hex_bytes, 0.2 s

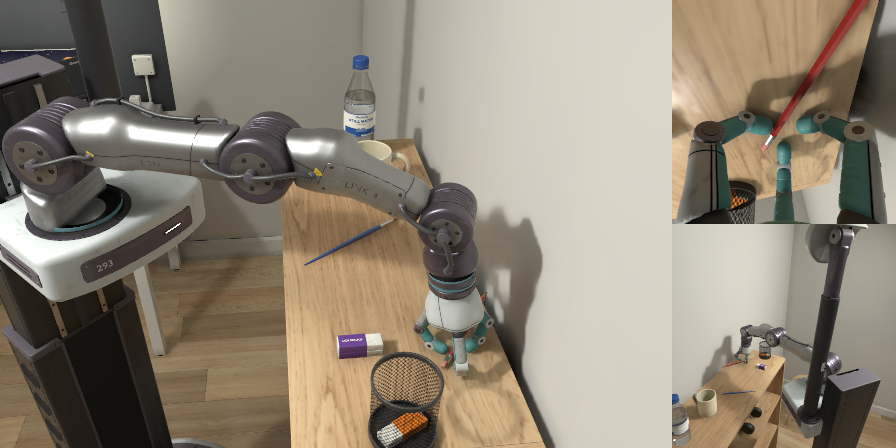R 166 628 565, 15 99 -4, 84 -15 -51, 26, tips 0 -19 110, 17 10 111, -17 10 111. Camera 1679, 0 58 81, 100 0 0

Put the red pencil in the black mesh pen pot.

800800800800800800D3A80083F8107B97DF7FE8337D97FD
